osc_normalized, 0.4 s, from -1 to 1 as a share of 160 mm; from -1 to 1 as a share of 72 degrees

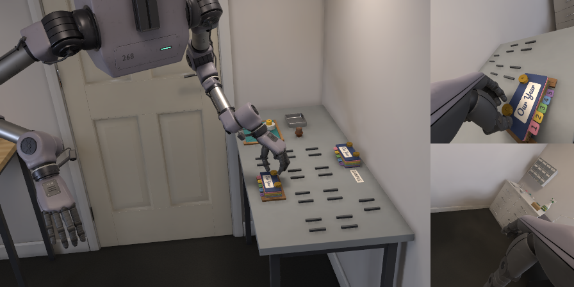R 304 -370 1028, 0 0 -100, 100 0 0, 96, tips 15 -12 123, 26 105 124, 5 106 125, -16 106 122, -40 102 103. L 165 388 855, 0 -1 -100, -87 -49 1, 32, tips 15 -24 125, 23 -70 125, 5 -70 125, -11 -40 66, -27 -38 59. Base. Camera 1332 -520 1709, -78 45 -45, 53 84 -8

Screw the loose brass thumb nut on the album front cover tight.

[0.000, 0.000, 0.000, 0.000, 0.000, 0.000, -1.00, 0.000, 0.000, 0.000, 0.000, 0.000, 0.000, 0.000, 0.000, 0.000, 0.000, 0.000, 0.000, 0.000, 0.000, 0.000, 0.000, 0.000, 0.000, 0.004, 0.002, 0.646, 0.34, 0.000, 0.000, 0.000, 0.000, 0.000, 0.000, 0.000, 0.000, 0.000, 0.000, 0.000, 0.000, 0.000, 0.000, 0.000, 0.000, 0.000, 0.000]
